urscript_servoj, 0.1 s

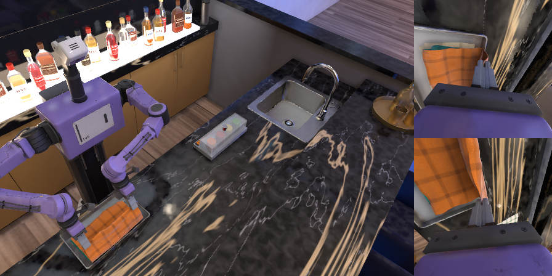R joints 119 78 63 116 57 80 -73, 531 -351 115, 44 0 -90, 90 0 44, 3. L joints 99 -2 85 79 44 98 142, 533 -118 114, 44 0 -90, 90 0 44, 3. Torso joints 800. Base. Camera 1121 -455 1261, -40 55 -73, 75 65 8
servoj([2.0848, 1.3618, 1.0931, 2.0190, 0.9899, 1.4046, -1.2794]) # right
rq_move(248) # right
servoj([1.7302, -0.0326, 1.4766, 1.3785, 0.7713, 1.7191, 2.4856]) # left
rq_move(247) # left
set_torso([0.800])
set_base([0.000, 0.000, 0.0000])

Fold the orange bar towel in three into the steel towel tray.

servoj([2.0750, 1.4564, 1.0701, 2.1247, 0.9146, 1.3662, -1.2308]) # right
servoj([1.7181, -0.0174, 1.4487, 1.4798, 0.7159, 1.7193, 2.5812]) # left
rq_move(241) # left
set_base([0.000, 0.000, -0.0002])
